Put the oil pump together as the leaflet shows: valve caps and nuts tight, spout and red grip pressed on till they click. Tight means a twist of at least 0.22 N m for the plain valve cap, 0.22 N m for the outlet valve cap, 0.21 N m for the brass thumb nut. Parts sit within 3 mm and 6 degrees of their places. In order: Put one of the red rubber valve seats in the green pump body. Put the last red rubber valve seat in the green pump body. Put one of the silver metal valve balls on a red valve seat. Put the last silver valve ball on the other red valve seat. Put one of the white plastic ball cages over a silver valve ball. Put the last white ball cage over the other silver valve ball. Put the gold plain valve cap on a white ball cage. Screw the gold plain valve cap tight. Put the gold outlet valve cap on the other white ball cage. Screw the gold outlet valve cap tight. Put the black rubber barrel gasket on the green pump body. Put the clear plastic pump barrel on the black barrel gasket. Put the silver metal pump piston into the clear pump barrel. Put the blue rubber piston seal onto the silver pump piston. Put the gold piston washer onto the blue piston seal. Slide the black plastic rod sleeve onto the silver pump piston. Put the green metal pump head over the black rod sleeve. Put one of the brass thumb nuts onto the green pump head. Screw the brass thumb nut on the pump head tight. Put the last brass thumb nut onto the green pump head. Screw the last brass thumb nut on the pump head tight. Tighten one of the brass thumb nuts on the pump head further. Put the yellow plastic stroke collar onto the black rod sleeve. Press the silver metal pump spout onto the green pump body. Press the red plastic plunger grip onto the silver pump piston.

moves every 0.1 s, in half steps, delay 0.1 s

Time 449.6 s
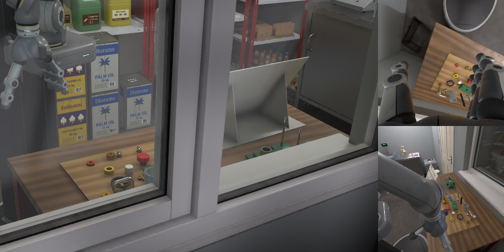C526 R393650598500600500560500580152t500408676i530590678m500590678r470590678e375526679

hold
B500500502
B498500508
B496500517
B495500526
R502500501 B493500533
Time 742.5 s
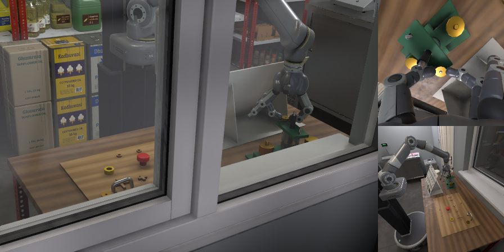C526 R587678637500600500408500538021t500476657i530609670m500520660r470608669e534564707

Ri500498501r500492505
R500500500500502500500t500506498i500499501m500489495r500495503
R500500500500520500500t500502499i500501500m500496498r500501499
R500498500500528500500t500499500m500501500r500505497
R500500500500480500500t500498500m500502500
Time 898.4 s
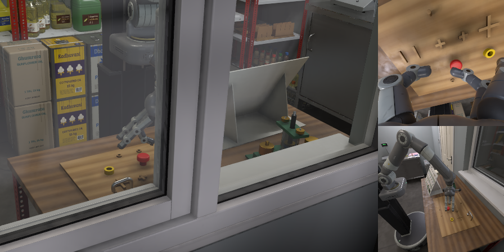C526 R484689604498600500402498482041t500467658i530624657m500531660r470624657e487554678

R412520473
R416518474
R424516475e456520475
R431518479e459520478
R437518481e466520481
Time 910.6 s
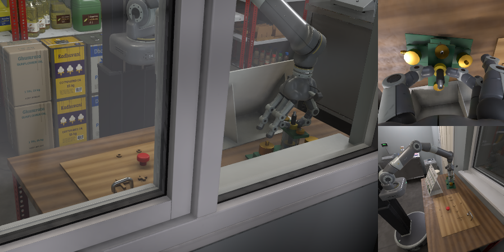C526 R591679626496600498407496463023t500474659i530600674m500520659r470600673e532572695

Rt500498500m500501500
R500496500t500497500m500503500
R500478500t500496500m500504499
R500458500t500494500i500508495m500507500r500508496
R498442499t500497499i500516490r500515491
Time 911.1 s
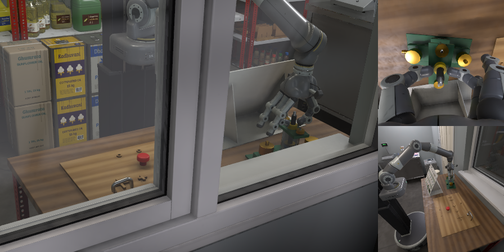C526 R591674626496600498407496463032t500470658i530601673m500525659r470602673e531570696

R498436499i500518488r500516490
R494436498502498501500i500516489r500515489
R487444494502496501500i500510492m500501500r500510492
R468464483500490500500i500506495r500507494
R446486472497482501500i500502498
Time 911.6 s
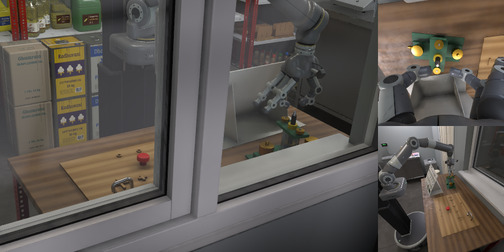C526 R587659624497600498409496459038t500468657i530621660m500529660r470622659e527564697

R436500464497480501500i500505496r500502498
R434506464500480500500
R429512460500476500500i500503497r500501499
R421516457498474499500e456482473
R418518456498474499500
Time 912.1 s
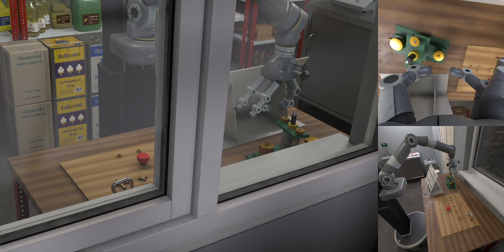C526 R568662613497600496420495440038t500468657i530624657m500529660r470624657e517558692

R416518456498474499500
R418518454498474499500
R418518454498474499500
R411520452498474499500
R407520450499472497500
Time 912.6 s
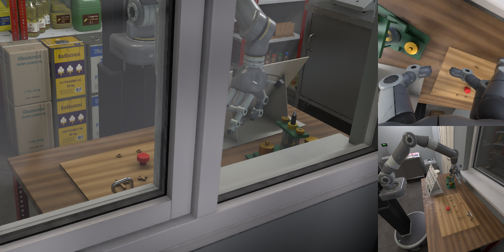C526 R545667600499600494439495421038t500468657i530625657m500529660r470624657e505556684

R409518451499472497500
R412518452498472499500
R416520454498474499500
R416520454498474499500
R412518452499472497500
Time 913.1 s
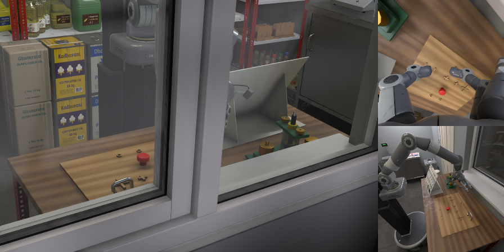C526 R521672587502600493462495408038t500468657i530625657m500529660r470624657e492559675

R411518452499472497500
R412520452499474497500
R416518454499474497500
R416518456499474497500
R414518455498474499500
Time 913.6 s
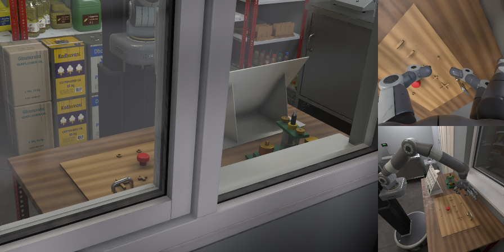C526 R497677573506600494488495401038t500468657i530625657m500529660r470624657e477566665

R412520452498472499500
R409520449499472497500
R413522450499474497500
R421524457499476497500
R443534469498482499500
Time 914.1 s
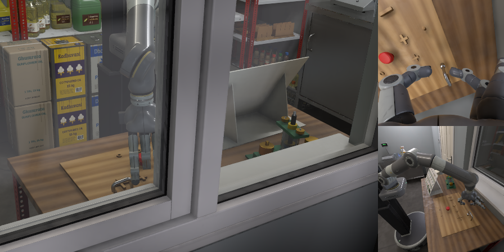C526 R474683560510599496514494401038t500468657i530625657m500529660r470624657e463582656

R464542480498488499500
R482540490
R493530496
R498516499
hold
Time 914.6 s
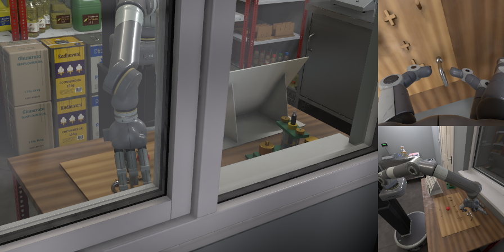C526 R469692557510599496519494402038t500468657i530625657m500529660r470624657e460590653

hold
R500500500500498500500
hold
R500502500500502500500t500505500m500495500
R500506500501508498500
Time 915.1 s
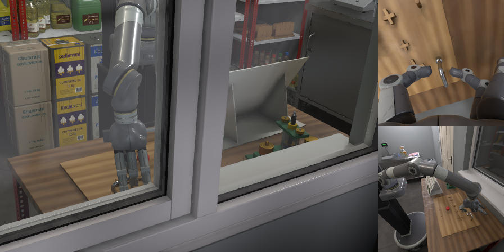C526 R469692557510599496520494402038t500468657i530625657m500529660r470624657e460590653

R500510500503512499500m500495500
R498516499503516499500t500503500
R500520500503514499500t500501499i500498501m500495498r500499501
R500526500501510498500t500501500i500501500m500499500r500501500
R500526500501506498500t500502499i500499501m500495498r500499501
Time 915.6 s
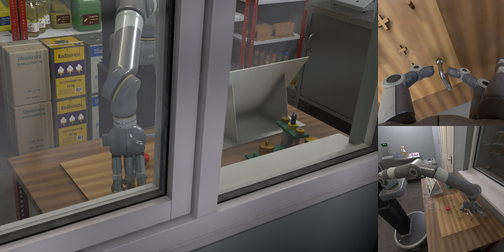C526 R468697557511599496507495400025t500473657i530623658m500522659r470625657e460594652

R500524500t500506498i500496504m500490496r500493506
R500516500t500501501i500501500m500502501r500500499
hold
Rr500503497
Rr500503497
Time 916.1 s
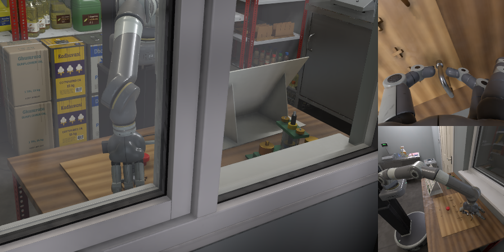C526 R468701557512599496506496400024t500475658i530624657m500523660r470619662e460596651

hold
Rt500506499m500495500r500508493
Rm500495500
Rt500506500m500495500
Rm500495500
Rt500502500m500495500
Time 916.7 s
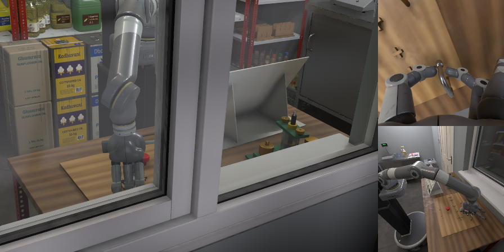C526 R468701557512599496506496400015t500480658i530625657m500519660r470621660e460596651

Rt500503500m500495500
Rt500504500m500495500
Rt500504500m500495500
Rt500502498i500499501m500495497r500502498
Rt500508494i500495504m500485490r500499501
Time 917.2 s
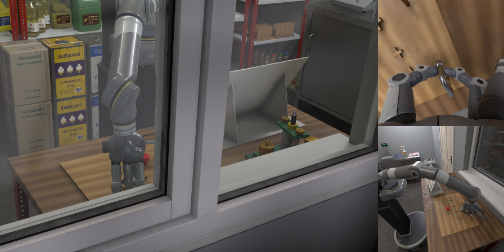C526 R468701557512599496506496400007t500483659i530625657m500514661r470622660e460596651

Rt500514490i500493506m500476483r500496504
Rt500516489i500493506m500475482r500493506
R500492500t500517490i500492506m500474483r500491507
R501480498i500492506r500492506
R503468499i500492506r500494504
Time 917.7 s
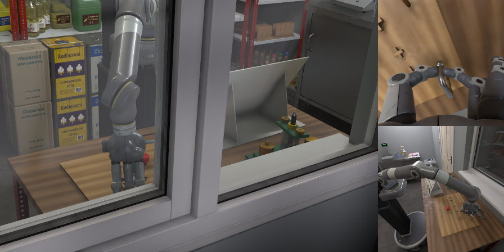C526 R468699557512599497506496400004t500484657i530614666m500511659r470612667e460595652

R504464501i500492505r500496503
R516470509i500492505r500496502
R535476522499502502500r500496502
R556480533499504502500i500493504r500498501
R574482543499504502500r500495503e530438525
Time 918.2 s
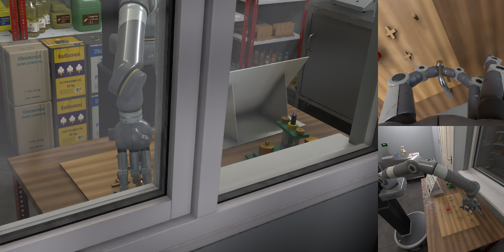C526 R476692561511599496504495400004t500484657i530604672m500511659r470606671e464584655

R583484548499504504500
R582484550499506504500
R582484550499506502500i500498501
R579484547499504502500
R581484548499504502500
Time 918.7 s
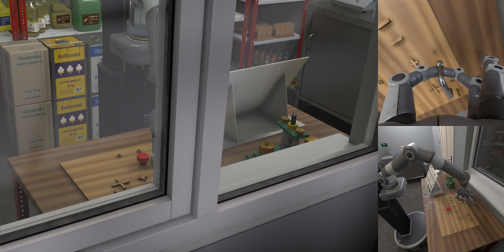C526 R498687575508599493500493400004t500484657i530599675m500511659r470602674e475569663

R587484550499504502500
R586484551501504504500
R582484550501504504500
R581484548499504502500
R581484548499504502500
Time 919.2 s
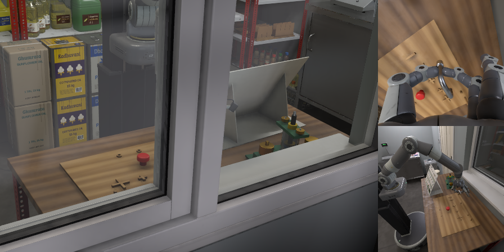C526 R521683589505600492496492400004t500484657i530599675m500511659r470602674e488561672

R583484548501506503500
R585484549499506502500
R584486551499504504500
R582484550499504504500
R583484548499504502500
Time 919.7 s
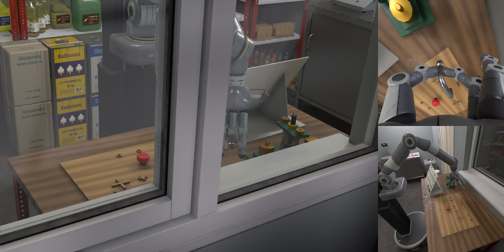C526 R544679603502600491491491401004t500484657i530599675m500511659r470602674e502557682

R581484548499504502500
R580484545499504504500
R578486545499504504500
R570492542499504502500
R558500536499504502500e525508513
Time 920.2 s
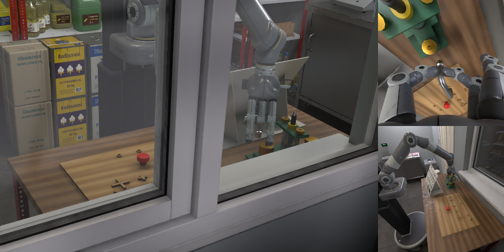C526 R565675615499599490487490401004t500484657i530599675m500511659r470602674e513557690

R539512523e518512504
R520522511
R508518502
R502508501
hold
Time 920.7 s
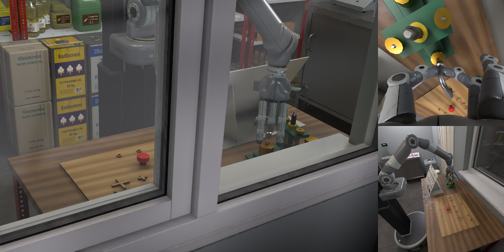C526 R571679619499599490486489402004t500484657i530599675m500511659r470602674e516559690

hold
R498504499504500499500
R498508499509500499500
R499512497507500498500
R500512500505500497500
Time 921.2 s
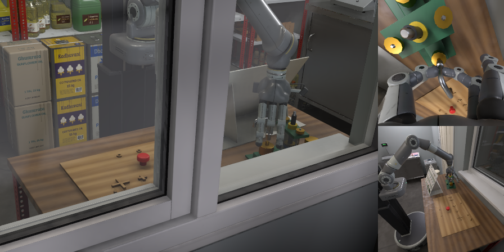C526 R571681619499600494486494401004t500484657i530599675m500511659r470602674e516561688

R502510501
R500508500503500499500
R500504500
R503500499500500500500
R501500498t500517489i500499500m500475484r500499500
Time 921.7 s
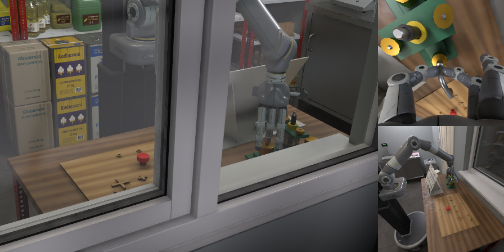C526 R571682619500600496486496401004t500484657i530599675m500511659r470602674e515563686

hold
R498500499
R497500501i500497501r500497501
R499502502
R501502503r500496502
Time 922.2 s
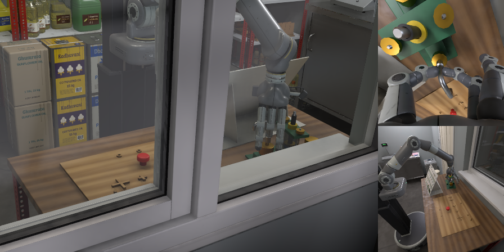C526 R571682619500600496486496401004t500484657i530596676m500511659r470599675e515563686

R502504501r500496501
R501506498
hold
hold
R500500500
